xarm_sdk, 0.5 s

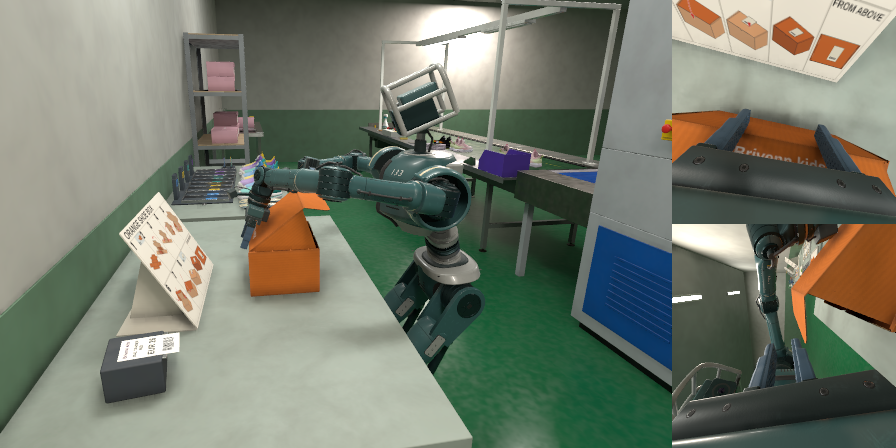R 352 -155 285, -1 100 -1, 25 0 -97, 22. L 591 8 131, 36 0 -93, 0 -100 0, 90. Base. Camera 548 1326 587, -18 -94 -30, -98 18 1
right.set_servo_cartesian([352.2, -155.2, 285.1, -90.3, -14.4, 0.8])
right.set_gripper_position(171)
left.set_servo_cartesian([591.3, 7.8, 130.9, -179.9, -21.1, 0.2])
left.set_gripper_position(696)
base.move(0.0, 0.0, 0.0)

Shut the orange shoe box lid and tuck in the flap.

right.set_servo_cartesian([359.3, -119.9, 291.6, -90.2, -10.1, 0.8])
left.set_servo_cartesian([591.5, 7.5, 130.7, -179.9, -21.1, 0.2])
